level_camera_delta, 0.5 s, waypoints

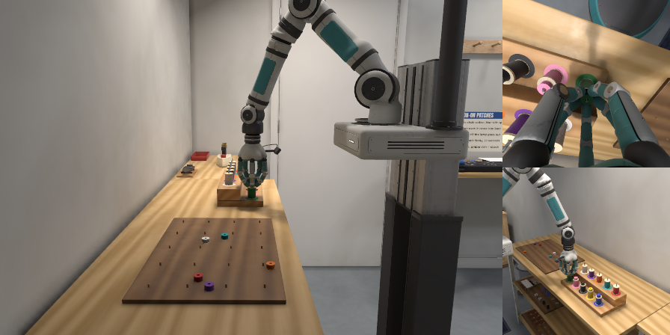R 6 311 1400, 0 100 0, -60 0 -80, 19, tips 0 -16 147, 17 -5 146, 11 16 147, -10 15 147, -16 -5 147. Base. Camera 396, 0 18 98, 100 -1 0

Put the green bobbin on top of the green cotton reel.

R500500500500500500515t500491499i507497500m504506499r496506500l493498500 B500500500
